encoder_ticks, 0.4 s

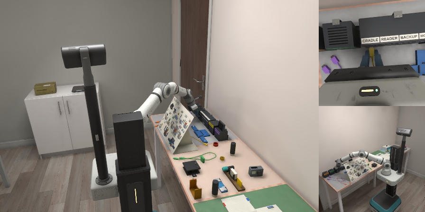R joints 46 60 57 -24 46 57, 552 -609 53, 0 -43 -90, -100 -1 1, 14. Torso joints 453. Base. Camera -1119 50 900, 90 -18 -39, -21 -98 -3
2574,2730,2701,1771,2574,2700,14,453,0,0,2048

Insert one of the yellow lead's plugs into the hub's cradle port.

2582,2750,2672,1757,2566,2702,0,453,0,0,2048
